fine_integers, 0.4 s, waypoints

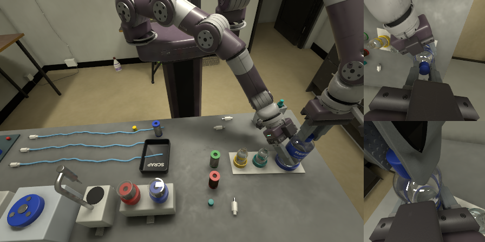R 579 253 62, 76 32 -56, 40 -92 1, 62. L 571 252 170, 0 -1 -100, 19 98 -1, 26. Base. Camera 793 -141 596, -66 7 -75, 19 98 -7
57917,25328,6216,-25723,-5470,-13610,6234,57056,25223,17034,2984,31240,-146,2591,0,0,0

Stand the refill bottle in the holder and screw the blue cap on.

57962,25394,6239,-25814,-5522,-13562,5302,57126,25274,16812,14664,27719,-23,10,25,-84,5
